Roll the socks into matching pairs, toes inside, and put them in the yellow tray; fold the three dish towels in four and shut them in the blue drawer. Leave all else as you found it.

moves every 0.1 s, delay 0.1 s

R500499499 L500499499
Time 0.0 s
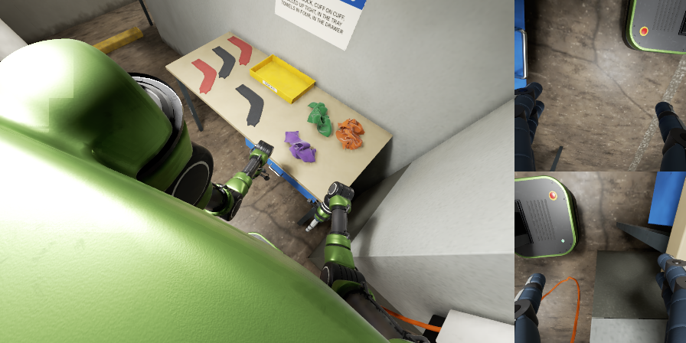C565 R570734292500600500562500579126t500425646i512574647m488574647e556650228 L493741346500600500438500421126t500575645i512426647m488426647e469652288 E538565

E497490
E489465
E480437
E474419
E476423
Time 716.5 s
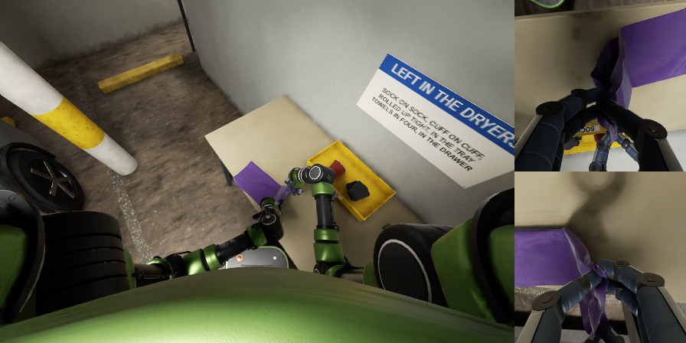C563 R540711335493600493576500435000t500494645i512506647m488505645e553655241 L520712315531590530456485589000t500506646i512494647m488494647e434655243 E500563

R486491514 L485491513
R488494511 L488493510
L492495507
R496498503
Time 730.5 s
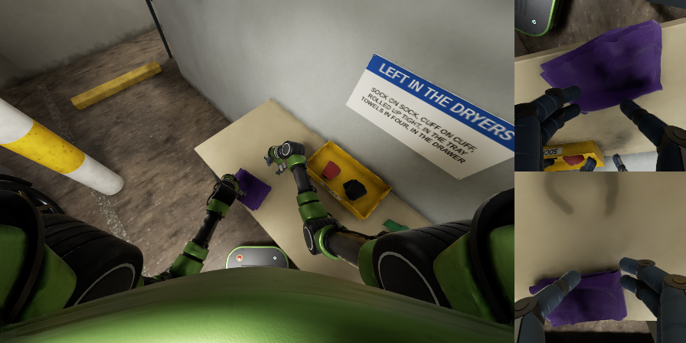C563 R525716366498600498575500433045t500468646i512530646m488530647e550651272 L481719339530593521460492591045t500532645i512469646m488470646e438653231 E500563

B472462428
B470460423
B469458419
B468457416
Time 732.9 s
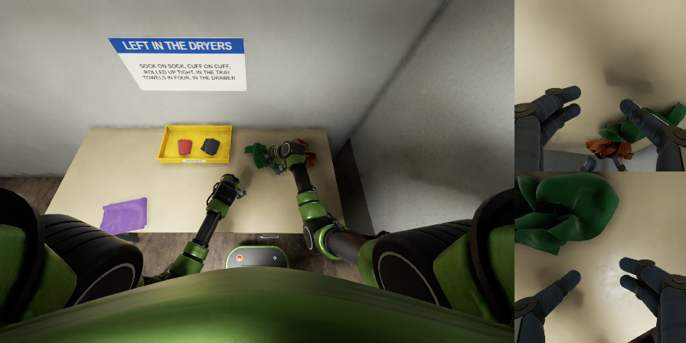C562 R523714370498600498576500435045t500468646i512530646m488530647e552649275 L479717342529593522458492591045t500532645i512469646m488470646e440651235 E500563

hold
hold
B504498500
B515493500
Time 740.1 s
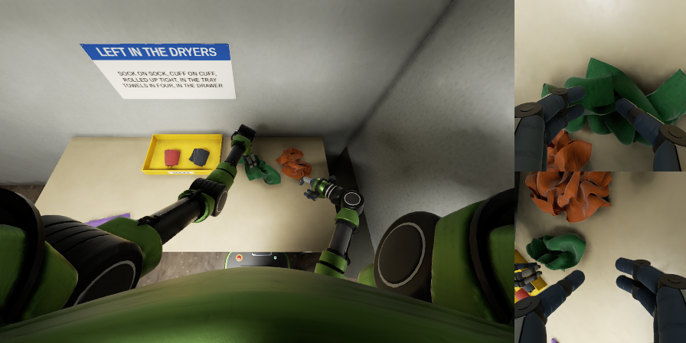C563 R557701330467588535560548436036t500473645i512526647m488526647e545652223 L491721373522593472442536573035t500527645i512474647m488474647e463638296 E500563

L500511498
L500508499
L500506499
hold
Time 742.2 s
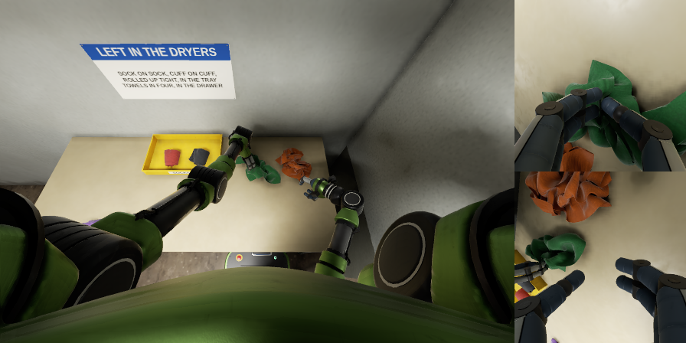C563 R557701330467588535560548436036t500473645i512526647m488526647e545652223 L492727371529588462446548569000t500510646i512494647m488493648e464632304 E500563

L500499498497500497500t500493499
L500499497497500497500t500493499
Lt500492497i500505498m500508497
Lt500484491i500512494m500515493
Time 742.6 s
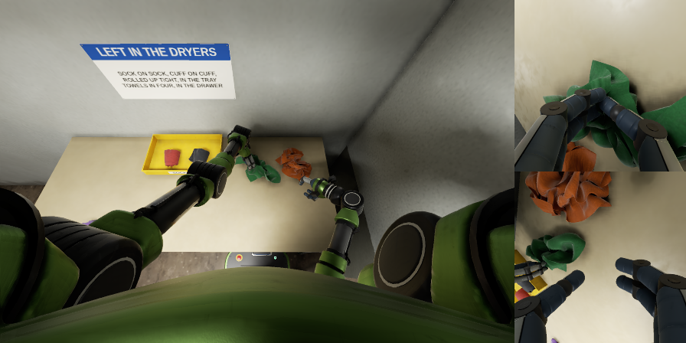C563 R557701329467588535560548436036t500473645i512526647m488526647e545652223 L492726371532585459447552567000t500507647i512498647m488495648e464629307 E500563

L500499498499500500500t500476486i500518491m500522489
Lt500475485i500518490m500523488
hold
hold
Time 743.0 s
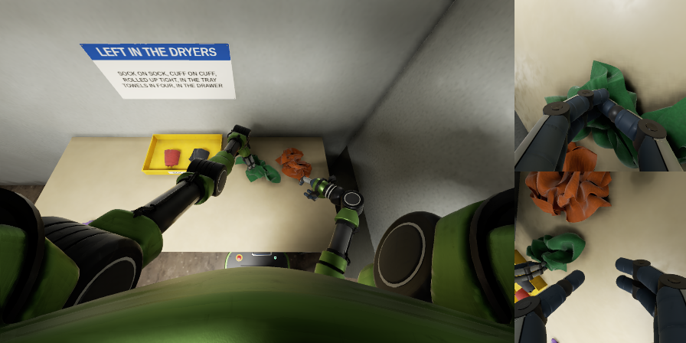C563 R557701329467588535560548436036t500473645i512526647m488526647e545652223 L492726370533585458447553567000t500505646i512501646m488495648e464628308 E500563

L499499499
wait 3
L500496498
L500494498
L500490498
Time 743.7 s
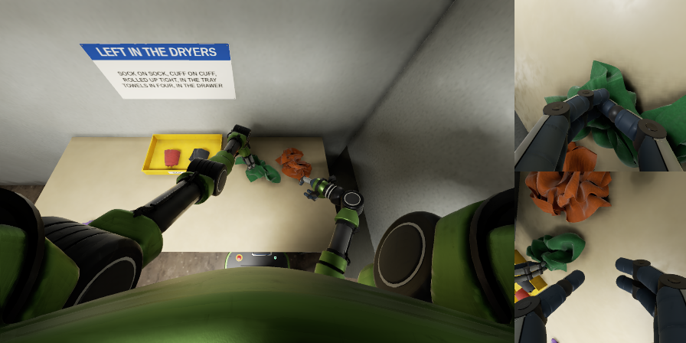C563 R557701329467588535560548436036t500473645i512526647m488526647e545652223 L492726371532585458447553567000t500505646i512501646m488496648e464628309 E500563

L499487497
L499485497
L499483497
L500482497
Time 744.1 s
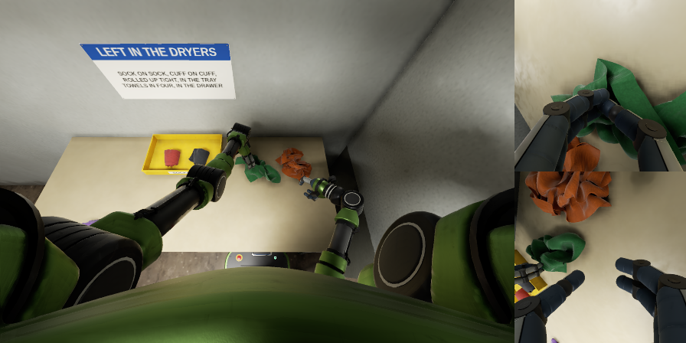C563 R557701329467588535560548436036t500473645i512526647m488526647e545652223 L492723370532585458447553567000t500505646i512501646m488496648e463631305 E500563

L500481497
L500482496
L499484497
L499486497
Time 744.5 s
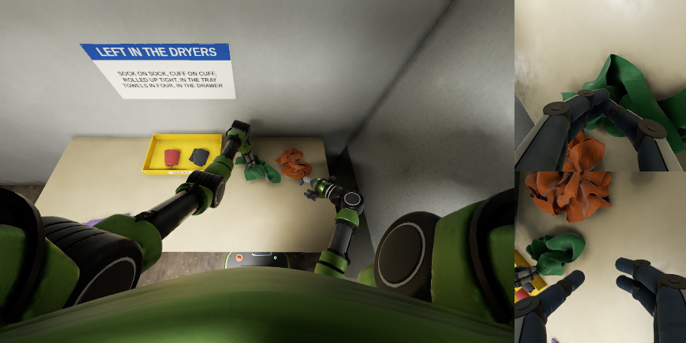C563 R557701330467588535560548436036t500473645i512526647m488526647e545652223 L492717370532585459447553567000t500505646i512501646m488496648e462635301 E500563

L499489498
hold
L500496499
hold
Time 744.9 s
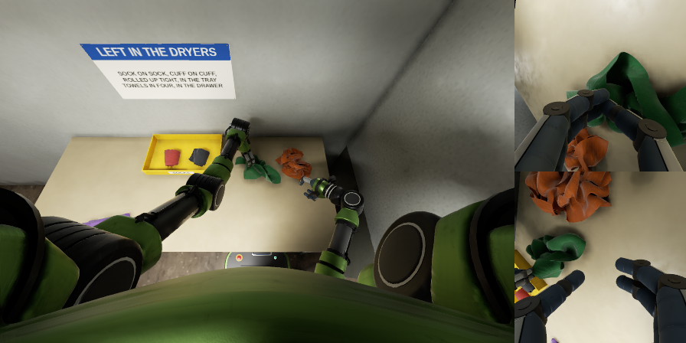C563 R557701330467588535560548436036t500473645i512526647m488526647e545652223 L492714369532585458447553567000t500505646i512501646m488496648e461636300 E500563

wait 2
L500494498502500501500
L501488497504500503500
L502481495508501505500
L502475494510501508500
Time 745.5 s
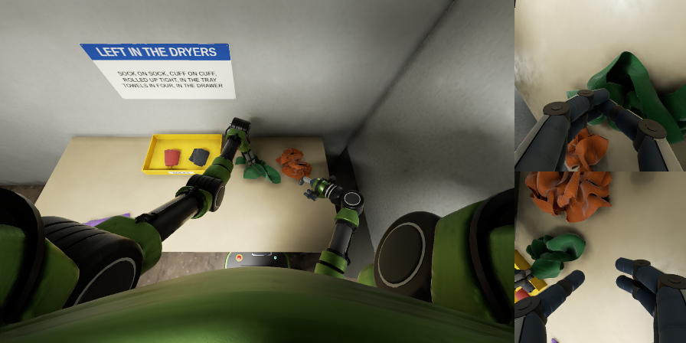C563 R557701330467588535560548436036t500473645i512526647m488526647e545652223 L492713369532586460447551567000t500505646i512501646m488496648e461637298 E500563

L503470493512502509500
L503466493513501510500
L503465493514502511500
L502464493515501511500
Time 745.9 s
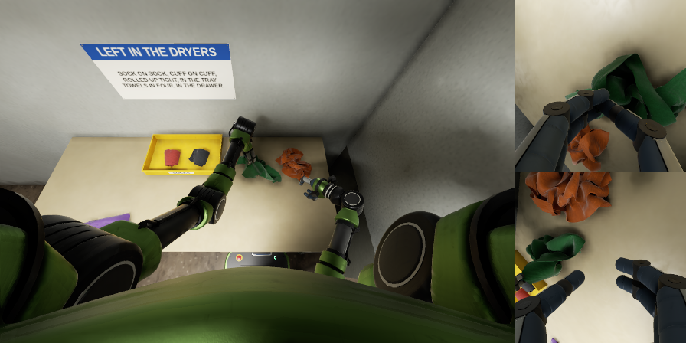C563 R557701329467588535560548436036t500473645i512526647m488526647e545652223 L493705368523592470444538573000t500505645i512501646m488495648e462642290 E500563

L502464494515502511500
L502463495515501511500
L501464496514502510500
L501464496513502509500
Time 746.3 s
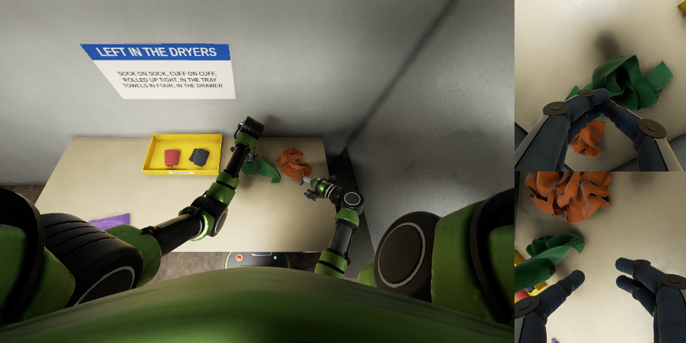C563 R557701330467588535560548436036t500473645i512526647m488526647e545652223 L494694367512598485442519579000t500505645i512501646m488495648e463646283 E500563

L500464497511503508500
L500464498511503508500
L500464498511503507500
L499465497511503507500t500477486
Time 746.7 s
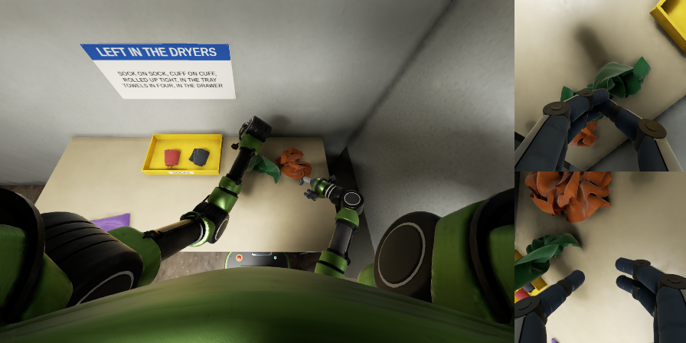C563 R557701330467588535560548436036t500473645i512526647m488526647e545652223 L494683367502600498443503582000t500505645i512501646m488495648e464647279 E500563

L499464497511504507500
L499464497510504507500
L499464498510504507500
L499465498510503507500
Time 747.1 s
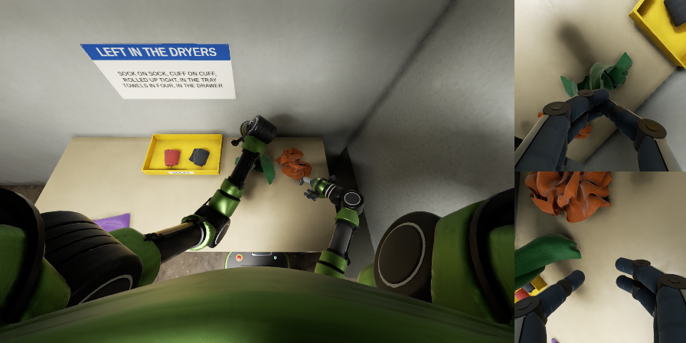C563 R557701330467588535560548436036t500473645i512526647m488526647e545652223 L493672367495599510446489584000t500504645i512501646m488495648e465648276 E500563

L498465498511503507500
L498465497511503507500
L498464497511503507500
L498464497511503506500
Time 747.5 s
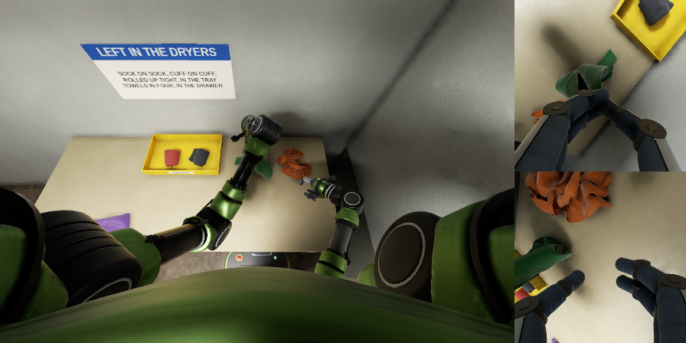C563 R557701330467588535560548436036t500473645i512526647m488526647e545652223 L493661367488597521450476583000t500504645i512501646m488495648e466648275 E500563

L498464497511504506500
L497465497511504506500
L497465497510504505500
L497465497510504505500
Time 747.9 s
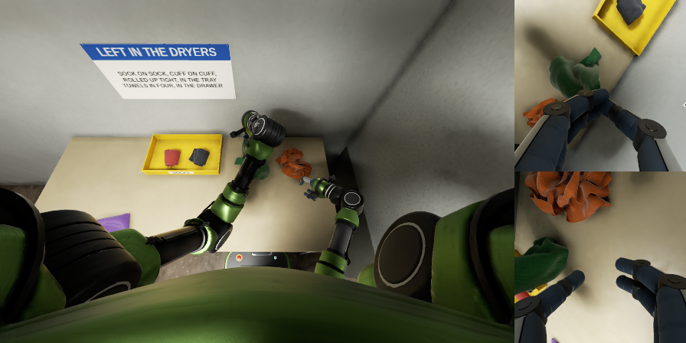C563 R557701330467588535560548436036t500473645i512526647m488526647e545652223 L492650366482593533456463582000t500504645i512501646m488495648e467649273 E500563

L496465496511504505500
L496465496511504505500
L496465495511504505500
L496465495510504505500
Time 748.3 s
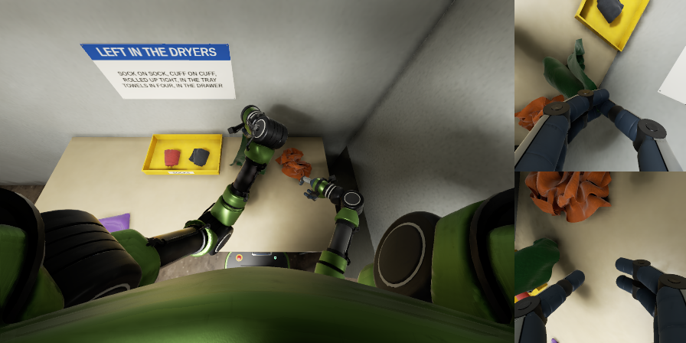C563 R557701330467588535560548436036t500473645i512526647m488526647e545652223 L491640366479588544461452579000t500504645i512501646m488495648e467649271 E500563

L495465494510505505500
L495465494510505505500
L495467494510504504500
L495469495510504504500
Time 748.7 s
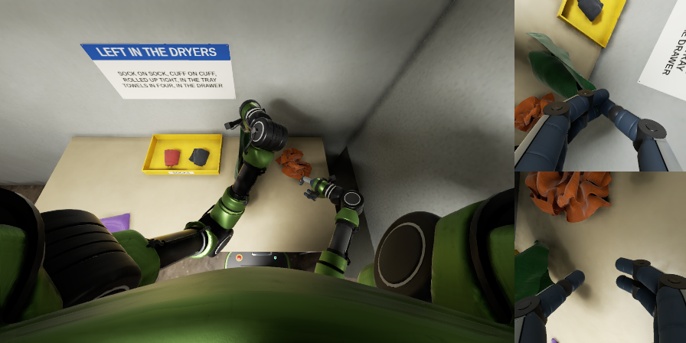C563 R557701330467588535560548436036t500473645i512526647m488526647e545652223 L490629365477581554468442575000t500504645i512501646m488495648e467649270 E500563

L496474495509503504500
L496479496507502503500
L497486497
L498492498502501501500
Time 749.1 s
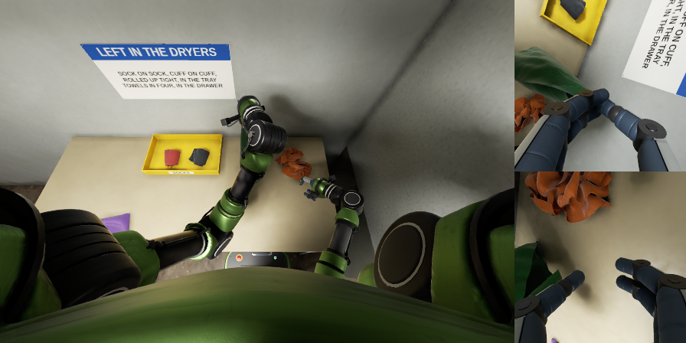C563 R557701330467588535560548436036t500473645i512526647m488526647e545652223 L489619364476574563474433569000t500504645i512501646m488495648e467650269 E500563

hold
hold
hold
hold
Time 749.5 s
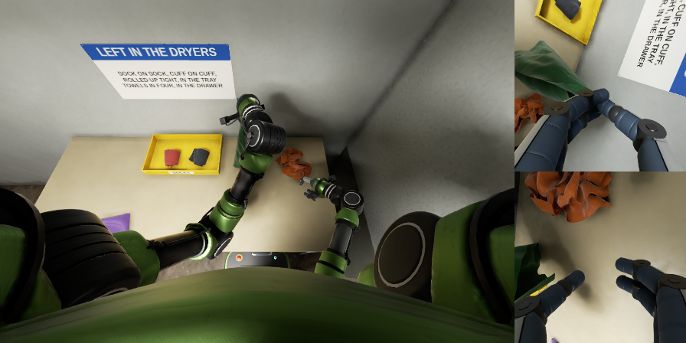C563 R557701330467588535560548436036t500473645i512526647m488526647e545652223 L489618364476573564475432569000t500504645i512501646m488495648e467650269 E500563

hold
hold
hold
hold
